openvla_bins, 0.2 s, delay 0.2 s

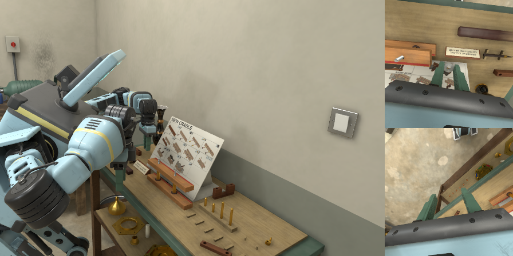R -221 167 907, -7 95 31, -11 -31 94, 57. L -226 95 1459, -8 95 30, -48 -30 82, 22. Base. Camera 1487, 7 -95 -30

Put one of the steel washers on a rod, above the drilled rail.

128 128 128 128 128 128 131 149 125 101 129 119 126 44 128 128 128
